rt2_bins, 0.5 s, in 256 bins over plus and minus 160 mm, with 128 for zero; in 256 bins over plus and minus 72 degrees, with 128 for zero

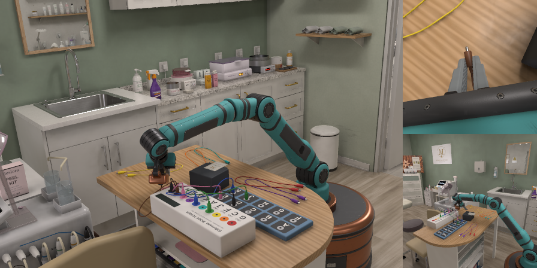R 907 -177 63, -46 -37 -81, -63 78 0, 11. Base. Camera 1858 1048 740, -65 -69 -32, -71 70 -6

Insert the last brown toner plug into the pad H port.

0 132 139 188 133 121 125 255 128 128 128
